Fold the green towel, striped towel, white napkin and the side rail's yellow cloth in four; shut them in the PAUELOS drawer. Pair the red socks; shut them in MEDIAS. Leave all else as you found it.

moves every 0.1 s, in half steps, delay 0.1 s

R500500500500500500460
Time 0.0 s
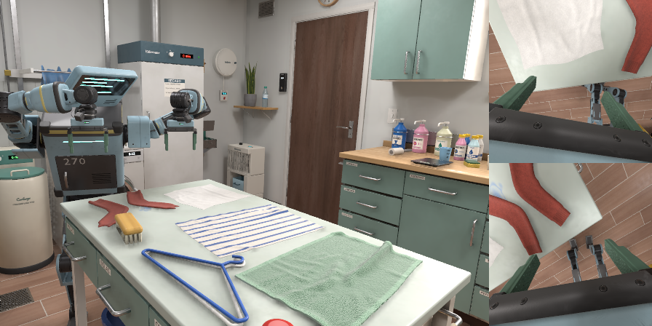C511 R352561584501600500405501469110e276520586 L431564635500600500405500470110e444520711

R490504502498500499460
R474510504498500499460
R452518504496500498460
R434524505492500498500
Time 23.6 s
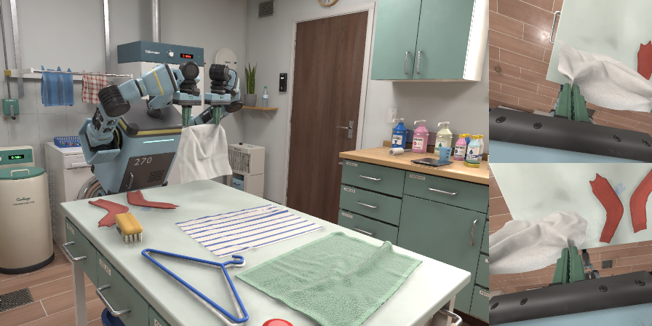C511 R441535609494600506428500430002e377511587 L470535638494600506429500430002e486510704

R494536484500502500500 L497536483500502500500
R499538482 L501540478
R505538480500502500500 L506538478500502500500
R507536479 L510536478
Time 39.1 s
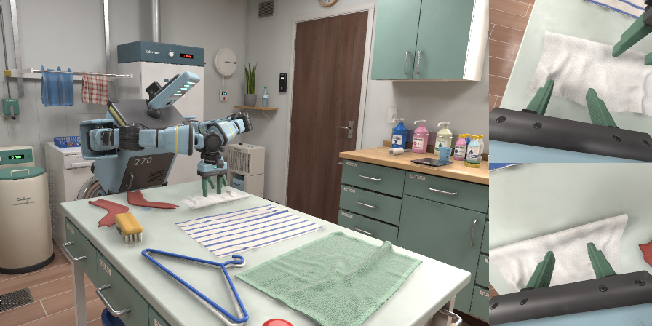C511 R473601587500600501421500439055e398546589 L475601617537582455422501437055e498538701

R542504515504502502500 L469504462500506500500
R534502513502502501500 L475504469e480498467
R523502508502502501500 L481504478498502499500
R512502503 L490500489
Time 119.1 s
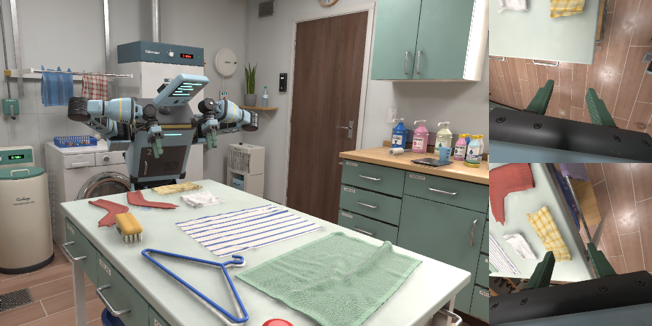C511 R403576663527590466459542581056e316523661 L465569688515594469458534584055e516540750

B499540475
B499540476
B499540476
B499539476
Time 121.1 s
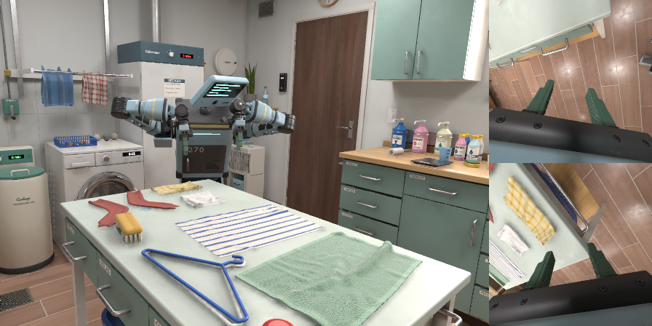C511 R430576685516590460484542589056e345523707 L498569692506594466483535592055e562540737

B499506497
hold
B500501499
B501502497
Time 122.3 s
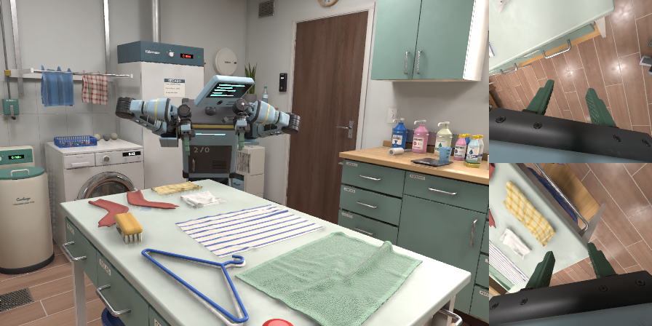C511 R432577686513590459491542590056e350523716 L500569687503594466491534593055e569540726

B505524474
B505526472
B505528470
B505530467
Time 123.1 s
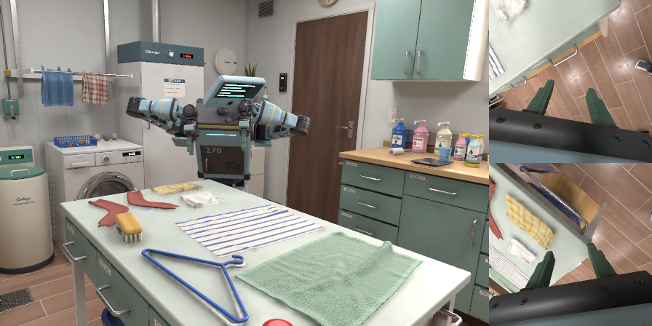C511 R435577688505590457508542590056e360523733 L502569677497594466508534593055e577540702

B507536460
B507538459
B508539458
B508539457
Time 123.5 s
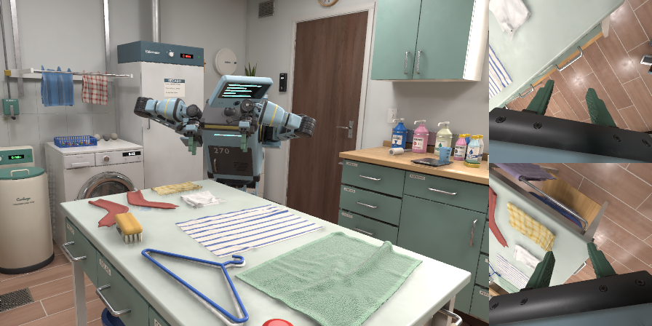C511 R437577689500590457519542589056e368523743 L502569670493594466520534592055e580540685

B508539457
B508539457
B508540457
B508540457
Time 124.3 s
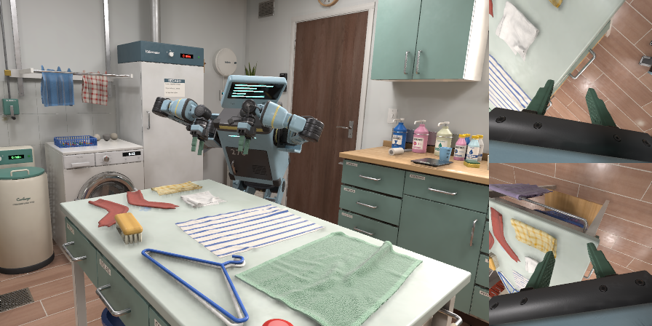C511 R443577690489590459541542581056e390523760 L501569654484594469543534584055e579540649

B508538458
B508537460
B507536461
B507534462
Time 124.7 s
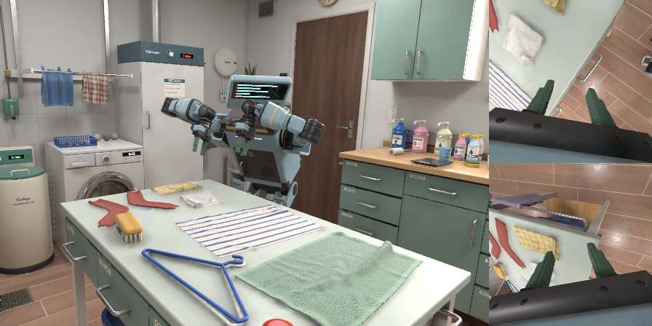C511 R445577689484590460551542575056e401523765 L498569647481594472553534578055e576540632

B506534463
B506532465
B506531467
B506529469
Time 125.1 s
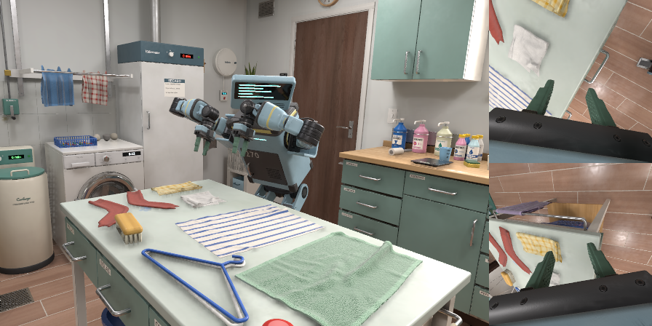C511 R447577689480590462558542570056e409523769 L496569642478594474560534572055e572540622

B505527470
B505525472
B504523475
B504521478
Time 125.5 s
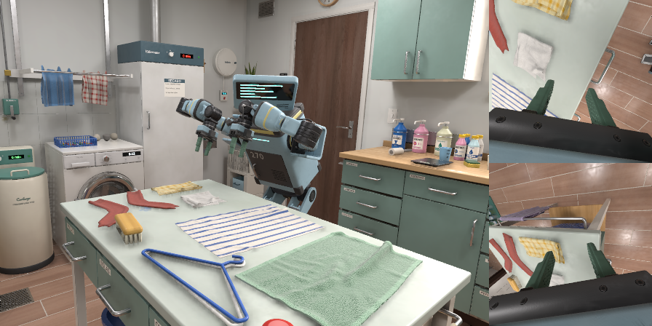C511 R449576689476590464565542564056e420523772 L493569637475594476567534566055e566540608

B503519479
B503516482
B503514484
B502512487
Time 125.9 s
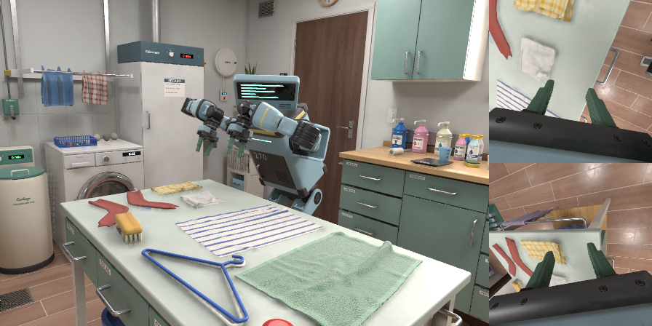C511 R450576689474590466568542560056e426523773 L491569634474594477571534561055e562540601

B501510490
B501507493
B501504495
B501502497
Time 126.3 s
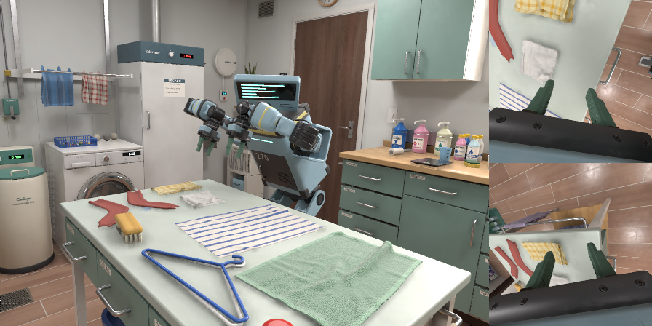C511 R451576688473590467570542558056e428523773 L490569633473594478573535559055e561540598

hold
B500502500
B500504501
B500506500
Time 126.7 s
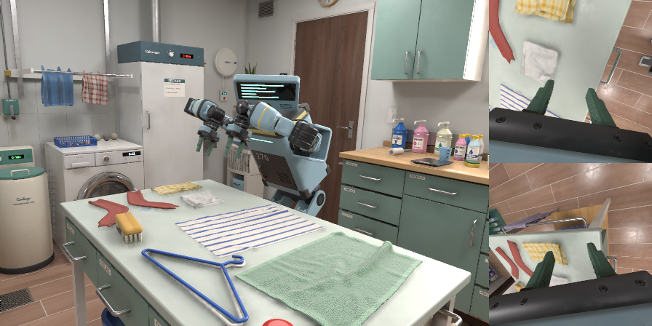C511 R450577688473590467570542557056e429523773 L489569633473594478573534559055e560540598

B500507500
B500509500
B501510500
B501512500
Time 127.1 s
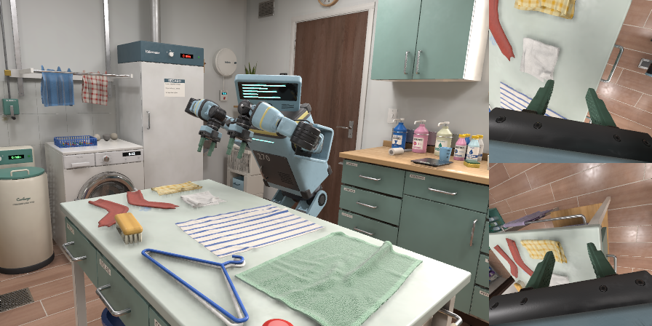C511 R452577686473590467570542558056e431523771 L491569630473594478573534559055e562540596

B501514500
B501515500
B501516500
B501518500
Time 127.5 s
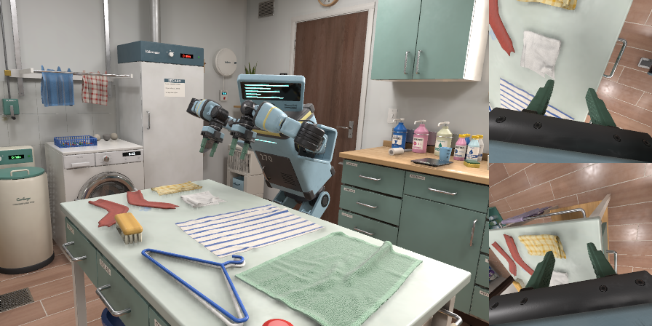C511 R456577680473590467570542558056e435523765 L495569625473594478573534559055e567540589

B501520500
B501521500
B501523500
B501524500
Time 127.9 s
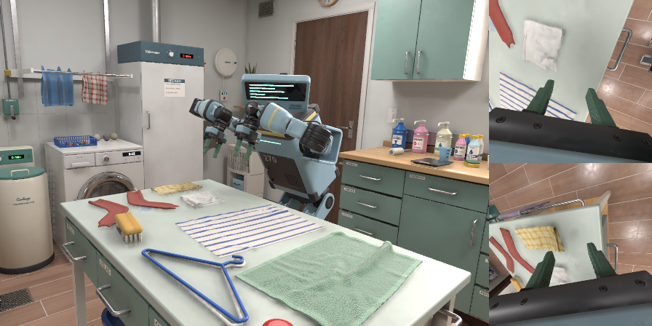C511 R461577674473590467570542558056e439523759 L500569619473594478573534559055e571540584

B501525500
B502527501
B502528501
B502529500
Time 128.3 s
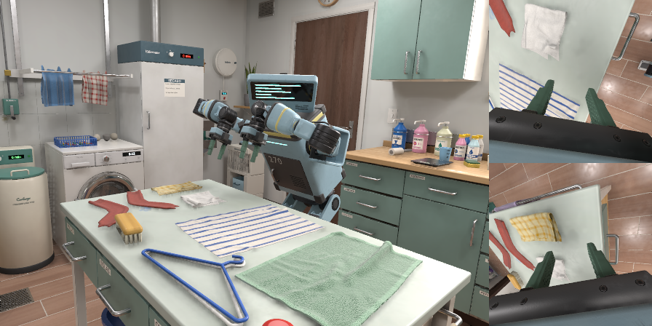C511 R468577664473590467570542558056e447523748 L507569609473594478573535559055e579540573

B501530500
B501532500
B502532500
B502533500
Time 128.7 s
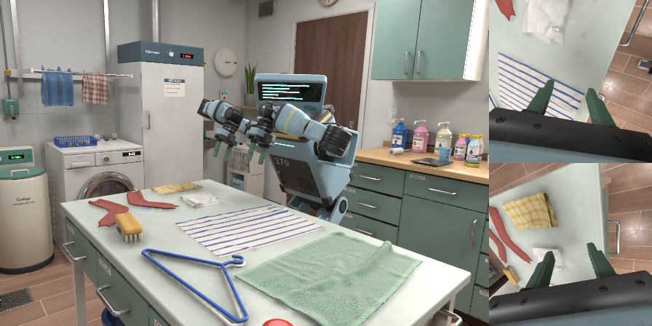C511 R476576653473590467570542558056e455523737 L515569598473594478573535559055e587540562

B502534500
B502536500
B502536500
B502537500
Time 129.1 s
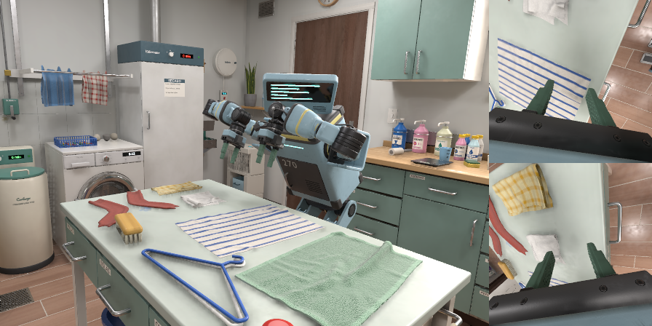C511 R485577641473590467570542558056e464523724 L524569586473594478573534559055e596540549

B502537501
B502538501
B502539500
B503539500
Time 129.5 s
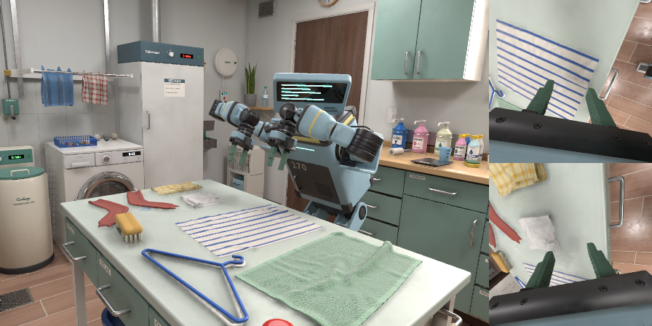C511 R494577629473590467570542558056e471523714 L533569574473594478573534559055e604540539

B503540500
B502540500
B502540500
B502541500
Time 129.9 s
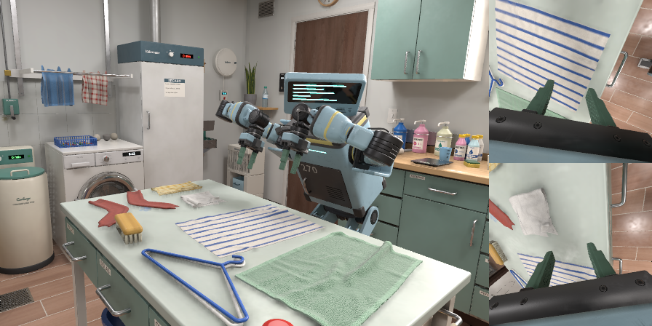C511 R505577613473590467570542558056e484523697 L544569558473594478573534559055e616540522

B502541500
B502542500
B503542501
B503541501
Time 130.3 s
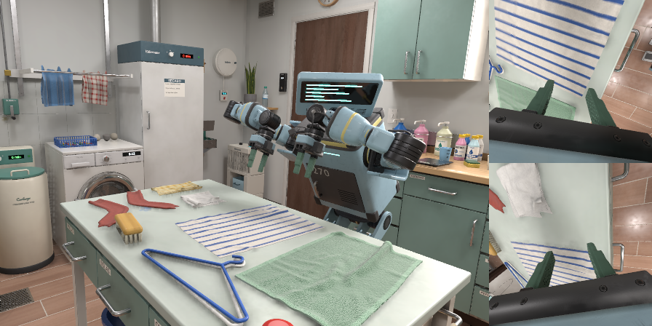C511 R514577601473590467570542558056e492523686 L553569545473594478573534559055e625540511

B502541500
B502541500
B502541500
B502540500
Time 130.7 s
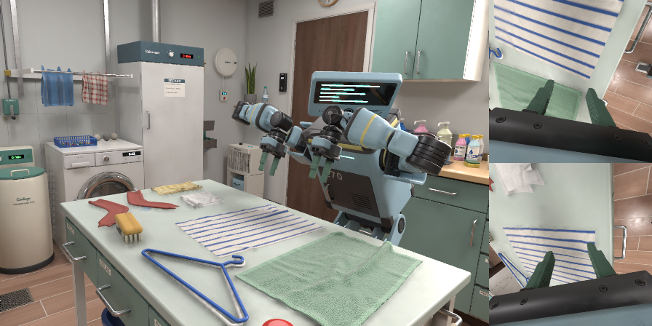C511 R526577584473590467570542558056e505523668 L565569529473594478573535560055e638540493

B502540500
B502540500
B502540500
B503539501
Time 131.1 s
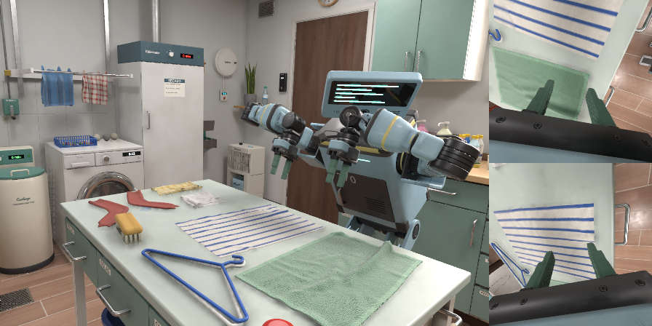C511 R535577572473590467570542558056e513523657 L574569517473594478573534560055e646540482

B503538501
B502537500
B502536500
B502536500
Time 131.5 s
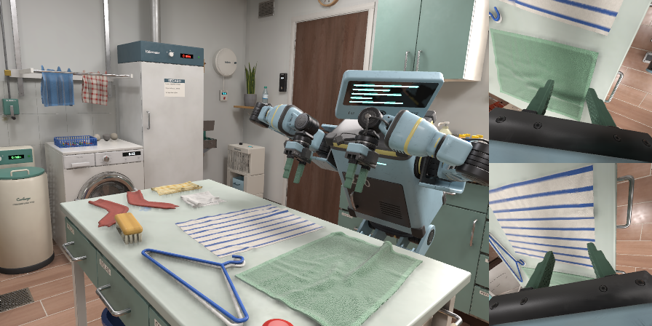C511 R546577557473590467570542558056e525523640 L586569501473594478572534560055e658540466

B502536500
B502534500
B502533500
B501532500
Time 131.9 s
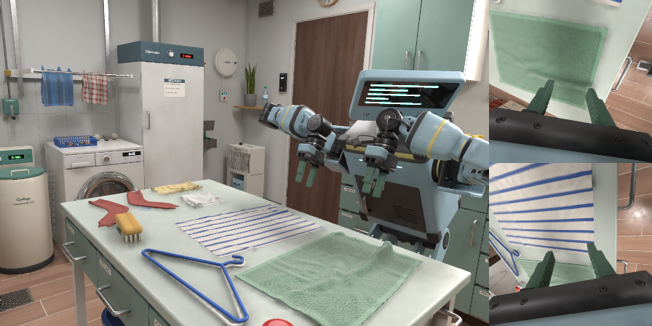C511 R556577544473590467570542558056e534523628 L595569489473594478572534560055e667540453

B501531500
B502530501
B502529501
B502528500
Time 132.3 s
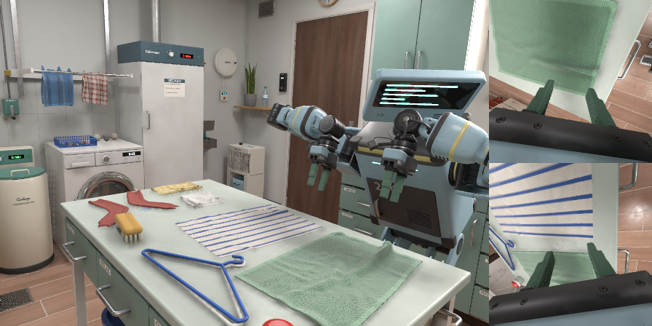C511 R563576535473590467570542558056e540523620 L602569480473594478572535560055e673540445

B501526500
B501525500
B501523500
B502522500
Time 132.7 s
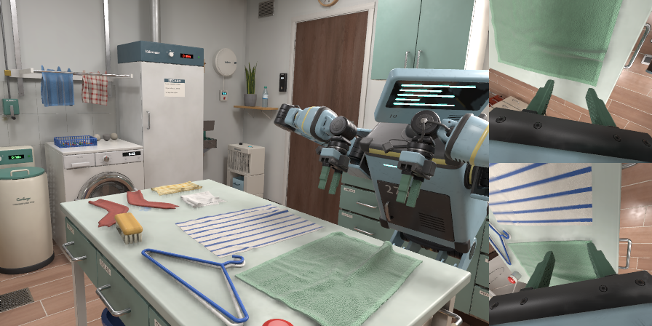C511 R570576524473590467570542558056e549523608 L610569469473594478572535560055e682540434

B502521500
B501520500
B501518500
B501516500
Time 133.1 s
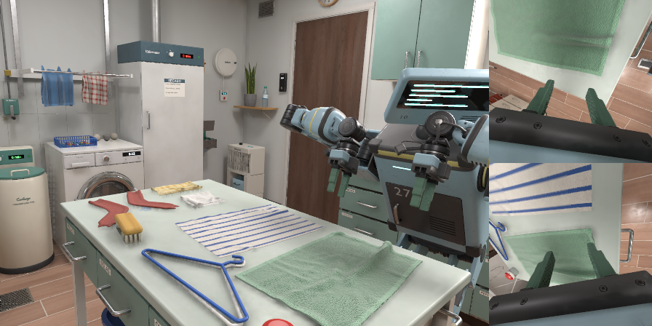C511 R575577518473590467570542558056e552523603 L614569463473594478572534560055e686540428

B501514500
B500513500
B500512500
B500510500
